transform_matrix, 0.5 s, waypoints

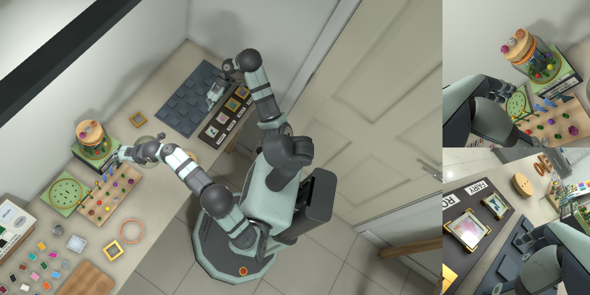R 351 -407 65, -1 1 -100, 34 94 0, 48, tips 12 -2 104, 13 81 106, 5 37 62, -8 34 55. L 562 37 266, 0 0 -100, -100 0 0, 81, tips 13 10 103, 18 -89 104, 3 -89 105, -11 -90 102. Base. Camera 278 449 1526, -1 -41 -91, -95 -28 14
right matrix: -0.939 0.345 -0.012 0.351 0.345 0.939 0.006 -0.407 0.013 0.001 -1.000 0.065; gripper: 0.048; thumb: 0.012 -0.002 0.104; index: 0.013 0.081 0.106; middle: 0.005 0.037 0.062; ring: -0.008 0.034 0.055
left matrix: 0.000 -1.000 -0.002 0.562 -1.000 0.000 0.002 0.037 -0.002 0.002 -1.000 0.266; gripper: 0.081; thumb: 0.013 0.010 0.103; index: 0.018 -0.089 0.104; middle: 0.003 -0.089 0.105; ring: -0.011 -0.090 0.102
base: 0.000 0.000 0.000

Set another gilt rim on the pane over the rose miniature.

right matrix: -0.905 0.425 -0.005 0.519 0.425 0.905 0.001 -0.313 0.005 -0.002 -1.000 0.064; index: 0.013 0.081 0.105; ring: -0.008 0.034 0.056
